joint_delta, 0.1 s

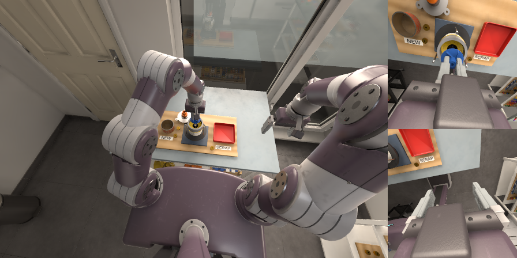R joints 21 -4 22 116 0 47 -21, 332 -295 363, 0 0 -100, 0 -100 0, 94. L joints -19 29 25 90 1 35 18, 453 53 227, 1 -1 -100, 0 -100 1, 17. Torso joints 843. Base. Head 7 60. Camera 9 7 882, 49 6 -87, 12 -99 0

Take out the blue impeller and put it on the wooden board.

R500499500501500500500500 L524460511541501488475483 B500500500
